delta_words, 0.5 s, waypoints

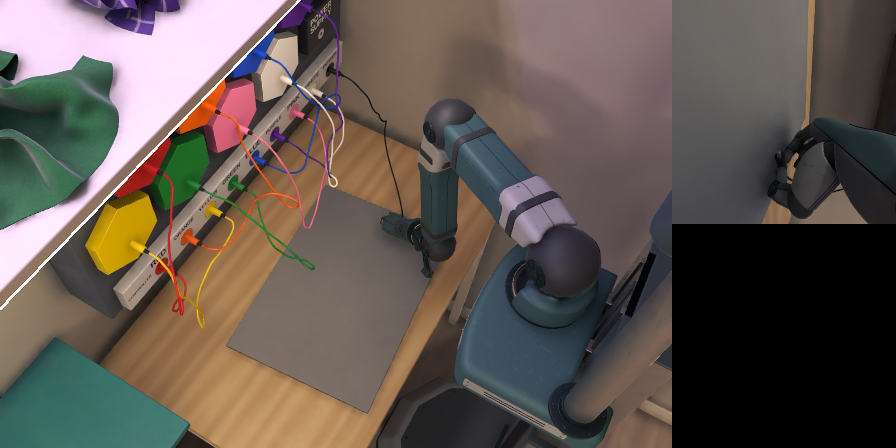R 193 1483 994, 25 71 66, -94 0 35, 2, tips 18 34 106, 19 58 108, 6 44 69. Base. Camera 1493, 1 83 55, 100 -1 0

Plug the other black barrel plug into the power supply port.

R down 1 tipnear 4 cw 3 tipleft 2 close 1t499500500i499497499m500501496
